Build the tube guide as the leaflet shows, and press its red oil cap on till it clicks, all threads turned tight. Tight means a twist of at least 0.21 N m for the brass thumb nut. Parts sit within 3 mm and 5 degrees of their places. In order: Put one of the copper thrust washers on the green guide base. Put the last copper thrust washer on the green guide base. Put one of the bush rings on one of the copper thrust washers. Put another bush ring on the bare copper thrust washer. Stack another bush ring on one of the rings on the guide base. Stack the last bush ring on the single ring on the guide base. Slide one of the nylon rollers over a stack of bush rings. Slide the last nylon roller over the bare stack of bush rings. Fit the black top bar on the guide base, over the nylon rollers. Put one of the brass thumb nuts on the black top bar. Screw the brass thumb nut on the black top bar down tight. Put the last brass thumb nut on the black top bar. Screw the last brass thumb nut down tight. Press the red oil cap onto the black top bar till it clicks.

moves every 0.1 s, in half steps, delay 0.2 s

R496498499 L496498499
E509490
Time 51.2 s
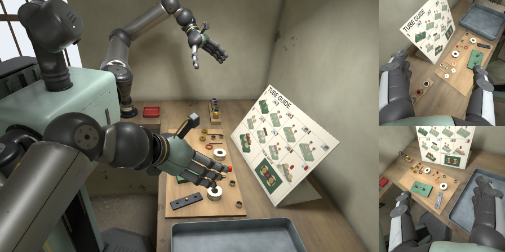C533 R505599362551561561566517427126t500425645i523574647m500574647r477574647e437585257 L522589504550564441421504438126t500576645i523426647m500426647r477426647e420578536

E530466
E559433
E586402
E602383
E603382
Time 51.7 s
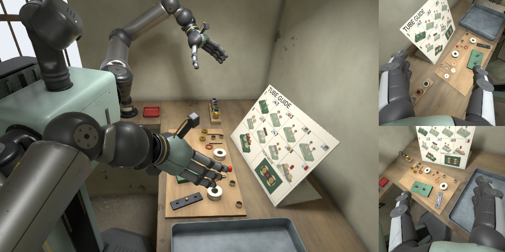C533 R505599362551561561566517427126t500425645i523574647m500574647r477574647e437585258 L522589504550564441421504438126t500576645i523426647m500426647r477426647e420578536

E590398
E562429
hold
hold
hold
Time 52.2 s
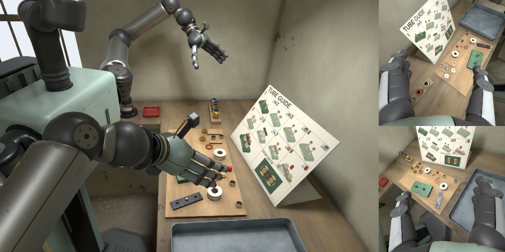C533 R505599362551561561566517427126t500425645i523574647m500574647r477574647e437585258 L522589504550564441421504438126t500576645i523426647m500426647r477426647e420578536

hold
hold
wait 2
B497497494
B488488480
B477477463
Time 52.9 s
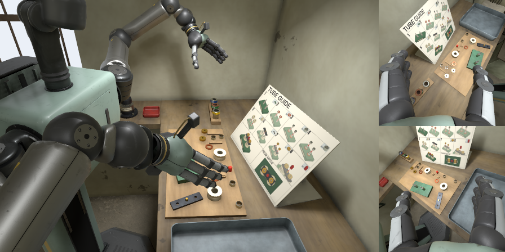C533 R505599361551561560566517427126t500425645i523574647m500574647r477574647e436585257 L523590504549564441421504439126t500576645i523426647m500426647r477426647e420578536

R488496489 B467468449
L485488489 B462464441
B463465442
B469471451
B478480465
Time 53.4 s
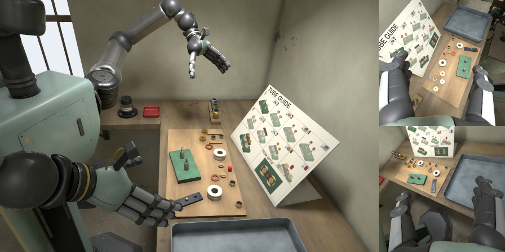C533 R473598331562560550551517416126t500425645i523574647m500574647r477574647e388585243 L517588468538564433411505454126t500576645i523426647m500426647r477426647e424578520

B489491482
hold
hold
hold
hold
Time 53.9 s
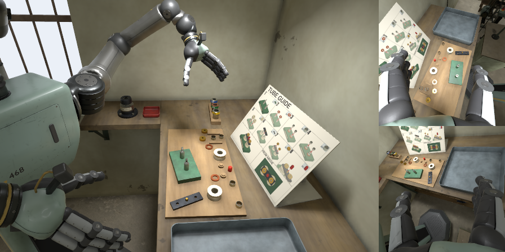C533 R464599324565561546546517413126t500425645i523574647m500574647r477574647e371585240 L516590458533564430408504460126t500576645i523426647m500426647r477426647e425578515

hold
hold
hold
hold
hold
